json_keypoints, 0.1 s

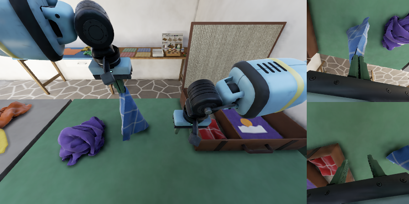R 406 -126 1009, 17 0 -99, 0 100 0, 51. L 495 124 1155, 26 0 -96, -1 100 -1, 2. Base. Head 0 41. Camera 168 0 1377, 75 0 -66, 0 -100 0
{"right": {"points": [386.3, -126.5, 1126.9, 406.5, -161.3, 1008.4, 406.3, -90.7, 1008.7]}, "left": {"points": [463.2, 124.2, 1270.6, 494.5, 134.8, 1154.8, 494.8, 112.9, 1154.9]}, "base": [0.0, 0.0, 0.000], "head": [-0.001, 0.722]}

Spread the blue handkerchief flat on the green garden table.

{"right": {"points": [374.7, -126.5, 1128.9, 394.6, -161.3, 1010.4, 394.3, -90.7, 1010.7]}, "left": {"points": [450.3, 127.1, 1301.7, 481.6, 138.9, 1185.8, 481.9, 114.8, 1185.9]}, "base": [0.1, -0.1, 0.000], "head": [-0.001, 0.724]}
